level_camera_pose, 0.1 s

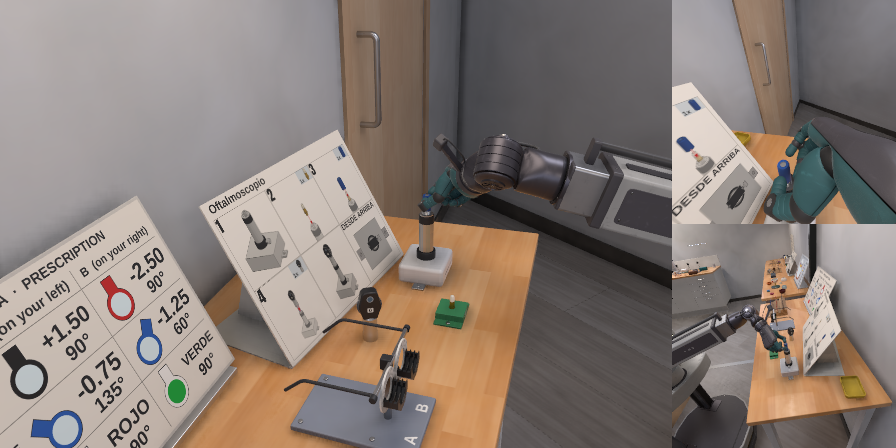R 145 486 1075, -64 72 28, 40 0 92, 14, tips 17 24 104, 17 71 105, 6 36 86, -9 32 79, -18 33 70. Base. Camera 646, -2 44 90, 100 5 0
R536622519436572528540500592014t500500500i500500500m500500500r500500500l500500500 B500500500

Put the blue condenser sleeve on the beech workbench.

R536623519436572528540500592007t500505500i500496500r500500499
